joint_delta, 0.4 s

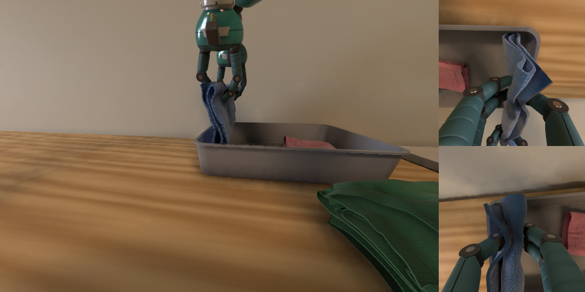R joints 130 37 -105 47 -76 74 -34, 731 -139 193, 34 -12 -93, -34 -94 0, 2, tips 0 -10 146, 12 9 148, -12 9 148. L joints 147 31 -110 83 -68 57 146, 564 -76 190, 34 -11 -93, 33 94 1, 3, tips 0 14 146, 12 -7 148, -12 -6 147. Torso joints 407. Base. Head -9 17. Camera 191 -14 180, 94 -14 -30, -15 -99 0

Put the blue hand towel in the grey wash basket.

R485512497532490471522498t500515493i500487494m500488495 L489486488505483485517497t500484493i500512495m500513494 B500500500 E500500
